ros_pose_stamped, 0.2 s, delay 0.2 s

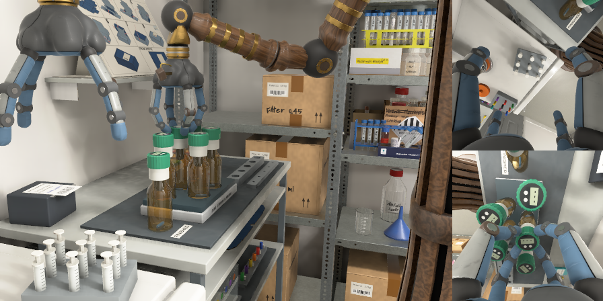R 578 5 214, 0 0 -100, 85 -52 0, 45, tips 0 -32 178, 32 -1 178, 0 32 178, -33 0 178. L 476 452 291, 0 0 -100, -1 -100 0, 195, tips 0 110 179, 110 0 179, 0 -110 179, -110 0 179. Base. Camera -71 910 398, 48 -85 -22, -87 -49 1
right_pose: {position: {x: 0.5775, y: 0.0050, z: 0.2145}, orientation: {x: -0.872, y: -0.490, z: 0.000, w: 0.001}}
right_gripper: {position: 0.0446}
right_thumb: {thumb_x: 0.0000, thumb_y: -0.0318, thumb_z: 0.1783}
right_index: {index_x: 0.0317, index_y: -0.0006, index_z: 0.1784}
right_middle: {middle_x: 0.0004, middle_y: 0.0324, middle_z: 0.1779}
right_ring: {ring_x: -0.0325, ring_y: 0.0001, ring_z: 0.1783}
left_pose: {position: {x: 0.4758, y: 0.4519, z: 0.2913}, orientation: {x: 1.000, y: -0.005, z: -0.001, w: 0.000}}
left_gripper: {position: 0.1954}
left_thumb: {thumb_x: 0.0000, thumb_y: 0.1097, thumb_z: 0.1788}
left_index: {index_x: 0.1098, index_y: 0.0000, index_z: 0.1788}
left_middle: {middle_x: 0.0000, middle_y: -0.1098, middle_z: 0.1788}
left_ring: {ring_x: -0.1098, ring_y: 0.0000, ring_z: 0.1788}
base: {forward: 0.0000, left: 0.0000, turn_left: 0.000}

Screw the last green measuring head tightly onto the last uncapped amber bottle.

right_pose: {position: {x: 0.5770, y: 0.0038, z: 0.2120}, orientation: {x: -0.990, y: -0.143, z: 0.002, w: -0.003}}
right_gripper: {position: 0.0506}
right_thumb: {thumb_x: 0.0000, thumb_y: -0.0352, thumb_z: 0.1786}
right_index: {index_x: 0.0354, index_y: -0.0005, index_z: 0.1789}
right_middle: {middle_x: 0.0006, middle_y: 0.0360, middle_z: 0.1782}
right_ring: {ring_x: -0.0358, ring_y: 0.0004, ring_z: 0.1785}
left_pose: {position: {x: 0.4765, y: 0.4517, z: 0.2909}, orientation: {x: 1.000, y: -0.005, z: -0.001, w: 0.000}}
base: {forward: 0.0001, left: -0.0001, turn_left: 0.000}
